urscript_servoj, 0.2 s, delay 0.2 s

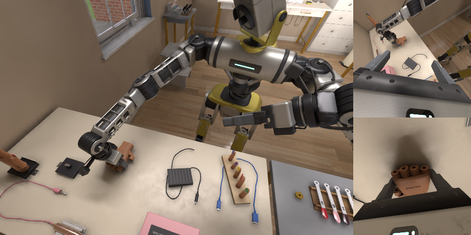R joints 70 23 -58 27 -121 95 -8, 564 -348 822, -19 -2 -98, 13 -99 0, 86. L joints 76 39 -43 106 112 -82 124, 403 48 1161, -2 -78 -63, -82 37 -43, 110. Torso joints 398. Base. Camera 725 33 1471, -59 -31 -74, -47 88 1
servoj([1.2258, 0.4070, -1.0102, 0.4653, -2.1039, 1.6558, -0.1322]) # right
rq_move(56) # right
servoj([1.3337, 0.6833, -0.7548, 1.8562, 1.9529, -1.4358, 2.1662]) # left
rq_move(0) # left
set_torso([0.398])
set_base([0.000, 0.000, 0.0000])

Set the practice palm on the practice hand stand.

servoj([1.1491, 0.6492, -0.9254, 0.8899, -2.0568, 1.5745, -0.0230]) # right
rq_move(79) # right
servoj([1.3336, 0.6840, -0.7544, 1.8575, 1.9531, -1.4356, 2.1668]) # left
set_base([0.000, 0.000, 0.0001])
